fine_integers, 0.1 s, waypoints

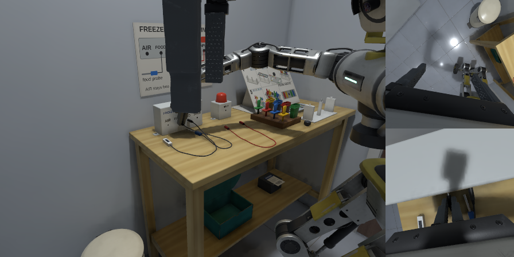R 623 -245 55, 28 -23 -93, -63 -78 0, 9. L 386 410 345, 0 0 -100, 0 -100 0, 110. Base. Camera 341 621 382, 24 -90 -37, -97 -25 -2
62320,-24459,5502,28002,-9955,5268,950,38569,41018,34519,31395,43,12,11000,0,0,0

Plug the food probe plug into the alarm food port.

63293,-25288,5508,27909,-10038,5366,49,38507,41060,34574,31397,42,6,11000,45,-33,6
